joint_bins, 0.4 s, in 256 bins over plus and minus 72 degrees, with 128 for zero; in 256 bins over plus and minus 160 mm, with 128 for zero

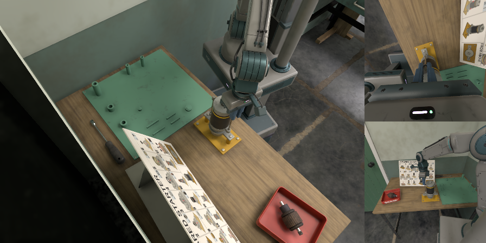R joints -51 14 2 101 -1 65 143, 336 371 185, 0 0 -100, 100 1 0, 9. Torso joints 424. Camera 701 711 910, -24 -46 -86, -90 44 1

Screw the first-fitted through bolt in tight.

126 128 125 128 129 127 149 44 128
